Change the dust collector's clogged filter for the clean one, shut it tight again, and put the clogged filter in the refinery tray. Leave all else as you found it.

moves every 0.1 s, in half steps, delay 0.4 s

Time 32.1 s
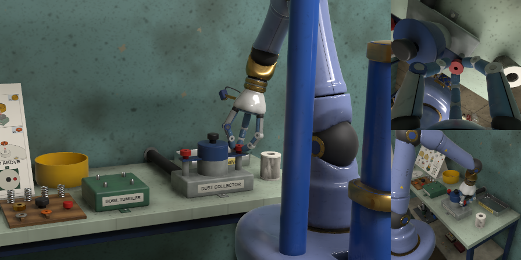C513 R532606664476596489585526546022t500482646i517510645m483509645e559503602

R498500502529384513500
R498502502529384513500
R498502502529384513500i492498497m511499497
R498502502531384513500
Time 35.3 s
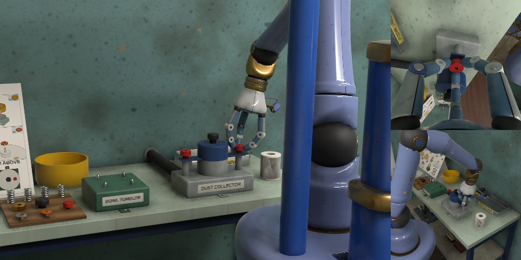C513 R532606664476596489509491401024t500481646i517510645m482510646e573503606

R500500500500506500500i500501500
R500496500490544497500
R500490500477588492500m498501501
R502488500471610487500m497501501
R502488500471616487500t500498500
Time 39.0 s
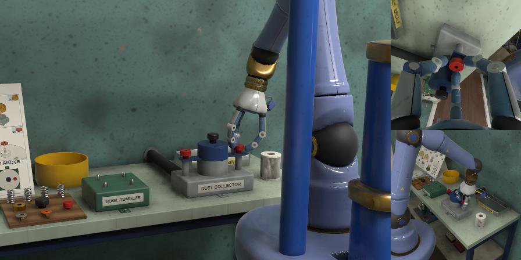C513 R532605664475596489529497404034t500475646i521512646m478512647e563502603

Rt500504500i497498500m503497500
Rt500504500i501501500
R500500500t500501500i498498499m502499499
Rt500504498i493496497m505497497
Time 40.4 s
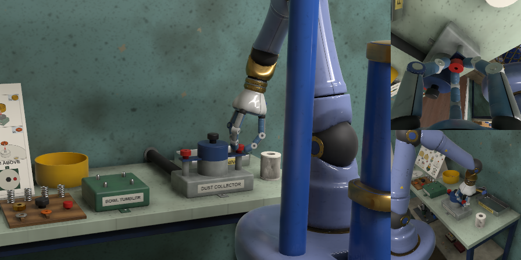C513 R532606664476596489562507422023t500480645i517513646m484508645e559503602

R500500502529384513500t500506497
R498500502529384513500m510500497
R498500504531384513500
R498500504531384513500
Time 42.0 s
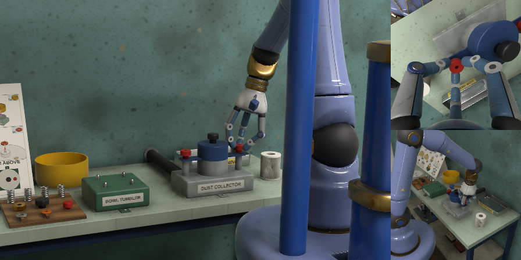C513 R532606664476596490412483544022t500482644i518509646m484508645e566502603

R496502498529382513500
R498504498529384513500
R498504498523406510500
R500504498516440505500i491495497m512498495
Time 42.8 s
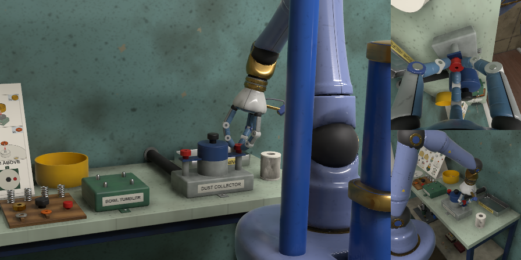C513 R532605664476596489468482407022t500481645i517509645m484510646e568502604

R500504498508472503500
R500506498508472503500e523502510
R500504498504478502500e533502513
hold
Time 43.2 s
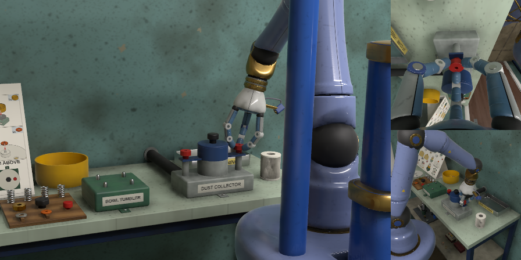C513 R532605664476596490490487401022t500481645i517510645m484510646e569502604

hold
hold
Rt500503499i495497499m509498496
Rt500501500i499499500m503500499
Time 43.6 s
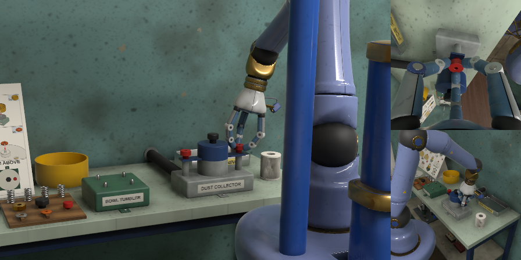C513 R532605664476596489508491401022t500481645i516510644m483509646e572503605

Rt500499500i501500500m499500500
Rt500499500i501501500m499501500
Rt500498500i501501500m499501500
R500502500i501501500m499501500
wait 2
R500498500498512500500i499499500
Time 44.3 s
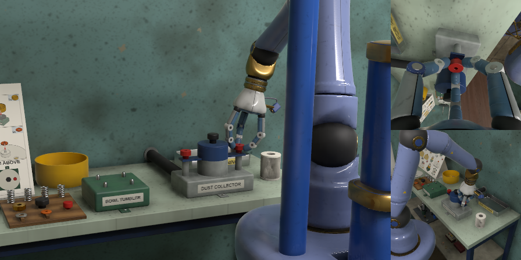C513 R532606664476596489508491401025t500479646i518511645m482510646e573503606

R500494500488552495500
R502488500477594490500
R502486500471612489500
R500488500471616489500
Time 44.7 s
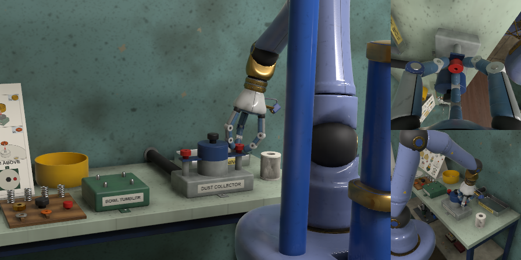C513 R532606664476596489507491401027t500478646i518511645m481510646e573503606

R500494500469616487500m498501500
R500498500469616487500t500498500i502501501m498502500
R500500502471616487500
R500500500471616489500i503502501m499501500
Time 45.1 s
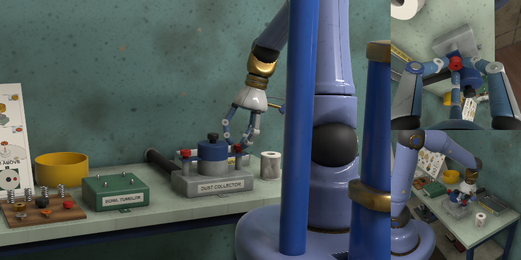C513 R532604664475596490443477421027t500478646i518511645m481511646e572502604

R500500500471616489500t500499501
R500500500469616489500i502501501
R500498500469616487500
R500498500469616487500
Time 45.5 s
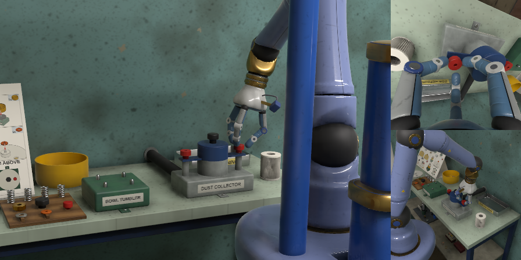C513 R532603664476596490403475498031t500476646i519511646m479512646e570502603

R500500500471616489500
R500500500471616489500
R500500500471616487500
R500500500469616487500
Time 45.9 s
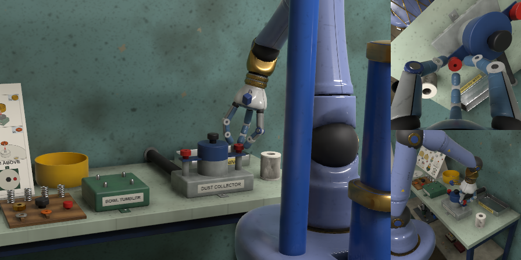C513 R532603664476596489436492576033t500475647i521513647m479512646e569502603

R500500500471616489500
R502500500471616489500
R500498500471616487500
R500498500469616487500
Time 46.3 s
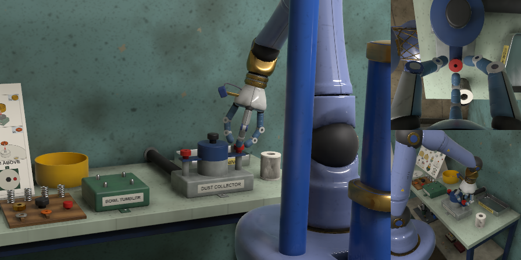C513 R532603664476596490517515597033t500475647i521513647m479512646e568502603

R500500500469616489500
R500500500471616489500
R500500500471616487500
R500500498471616487500
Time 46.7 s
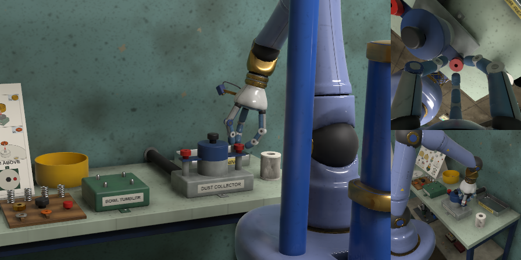C513 R532603664476596490585526546033t500475647i521513647m479512646e566502602

R500504500469616487500
R498506500471608489500
R498506500481576492500
R500504498488544495500
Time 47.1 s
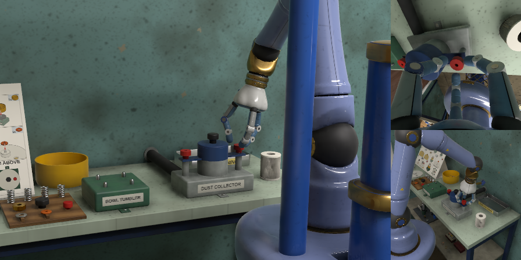C513 R532603664475596490589519459033t500475647i521513647m479512646e565502602

R500504498492530495500
R500504500494526497500
R500504500494526497500
R500504500492528497500
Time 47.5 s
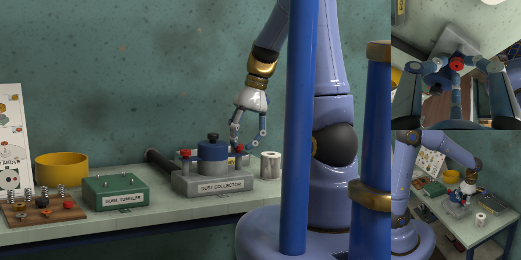C513 R532604664475596490545502411033t500475647i521513647m479512646e564502602

R498504500492528497500e488502501
R498504500492526497500t500502500i499499500e466504495
R500502500496518498500t500505500i495497500m504498500e464504493
Rt500505500
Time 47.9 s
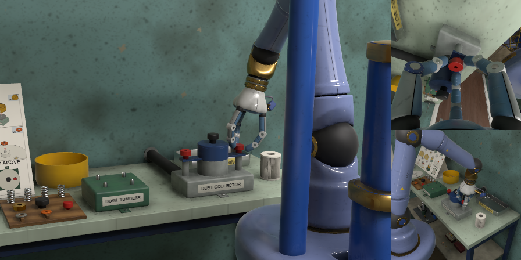C513 R532605664475596490526496403033t500475647i521513647m479512646e564502602

Rt500504500i495497500m503497501
R500500500t500502499i498499499m500499500
Rt500505498i494496497m504497498
R500500500500498500500t500508496i490494494m508495495
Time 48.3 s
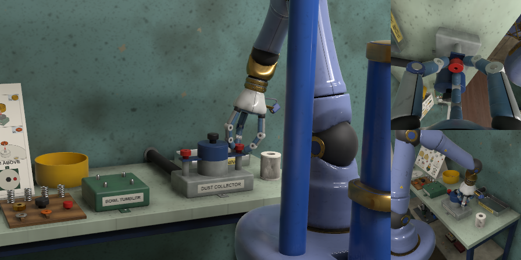C513 R532606664475596490510492401028t500479647i519511647m481512646e559503601

R500500500508466505500i490494495
R500498500521420508500t500506497i491495496m506497497
R500498500529392511500i493494497
R500498500529384513500i493493496m507498497
R500498500529384513500t500507497i492491495m509498496
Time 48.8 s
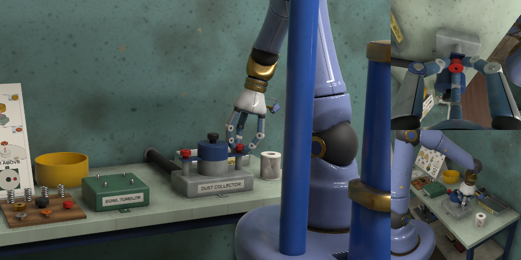C513 R532606664476596490510492401023t500480646i517510646m483510646e558503601

R498498500531384513500t500508497i491491495
R498498502531384513500i491490495
R500500502531384513500i491490495
R500500502531384513500i491489495m508499498
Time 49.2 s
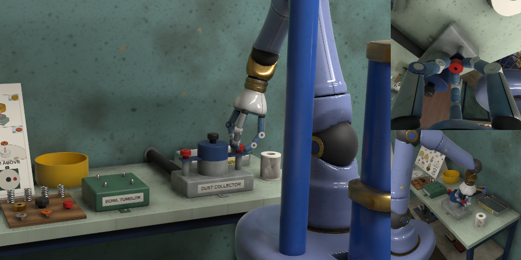C513 R532606664476596489572510431023t500481646i516512646m483508645e560503602

R498498502529384513500
R498498502529384513500
R498500502531384515500
R498500502531384515500
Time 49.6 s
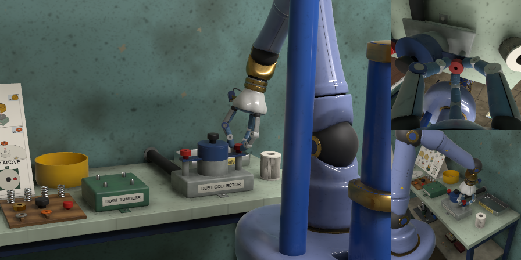C513 R532606664476597490596525513022t500481646i516512646m484508644e561502602

R498500502529384513500
R498500500529384513500
R496500500531384513500
R496502500531384513500
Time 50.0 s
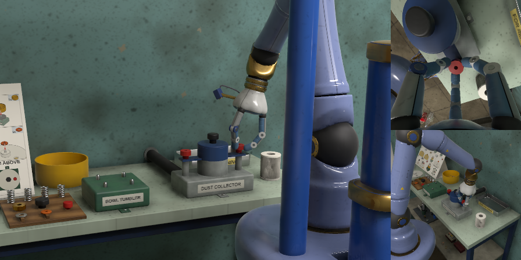C513 R532606664476596490548521585022t500481646i517510647m483509645e563502602

R496502500529384513500i490491494m509500498
R496502500529382513500
R496502500529382513500i490491493m510500496
R496502500529384513500
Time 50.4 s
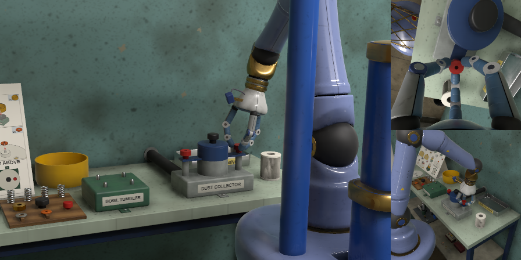C513 R532606664476596490464501593022t500482646i517509647m483509645e565502603

R496502500529384513500
R496502500531384513500
R496502498529384513500
R496504498529384513500i489493494
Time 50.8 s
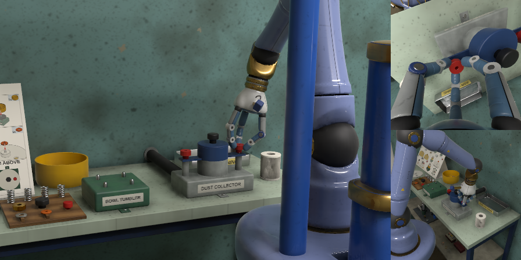C513 R532605664476596489407480532022t500482645i517510647m483509646e566502603

R498504498529384513500
R498504498523408510500
R498504498513444507500
R498504498508466505500i490493496m509497496
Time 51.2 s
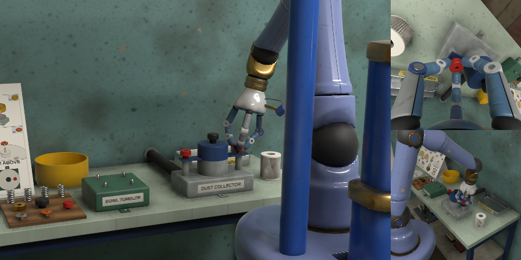C513 R532605664476597490419475446022t500482645i517509646m484511646e567502604

R498504498506472505500
R498504498506472505500
R498504498508472503500
R498504498508472503500
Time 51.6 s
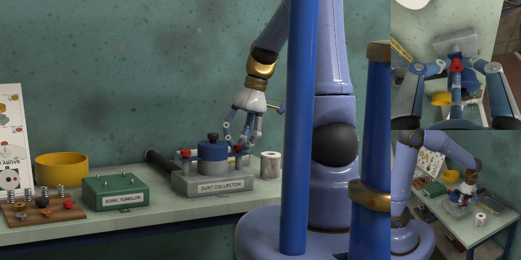C513 R532605664476597490472483406022t500482646i517509645m484511646e568502604

R498506498506472503500e523504512
R498506500504480502500i491495496m509497496e535504515
R500504500502492502500
hold
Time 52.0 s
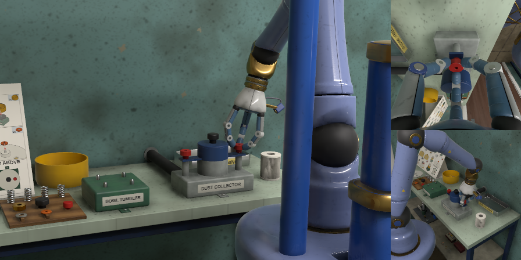C513 R532605664476596490493488401022t500481646i516509645m483510646e569502604

hold
Rt500505498i494496498m507498498
Rt500502499i498499499m502499499
Rt500499500i501500500m499500500
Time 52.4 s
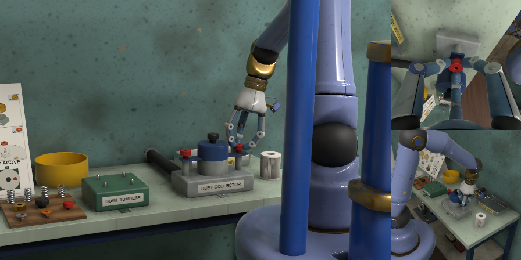C513 R532605664476596490508491401022t500481646i516510645m483510646e573503605

Rt500499500i501501500m499501500
Rt500498500i501501500m499501500
Rt500497500i502501500m498502500
hold
Rm499501500
R500500500498510500500t500498500i501500501
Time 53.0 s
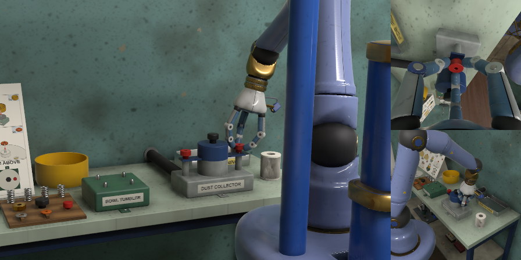C513 R532605664475596490508491401026t500480646i517511645m481510646e573503605

R500494500486552495500
R502488500475594490500t500499500
R502486500471612487500
R502488500471616487500i501500500
R500494500471616487500m499501500
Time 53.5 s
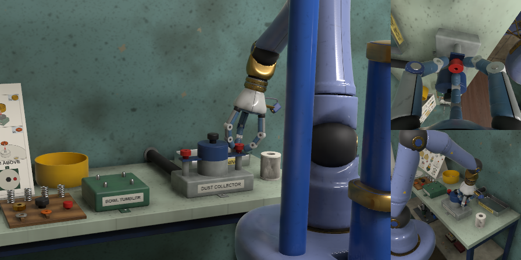C513 R532606664475596490505491401030t500477646i519512645m480512646e573503605

R500498500471616489500
R500500500471616489500t500499500i501501501m499500501
R500500500469616489500m499500501
R500500500469616489500
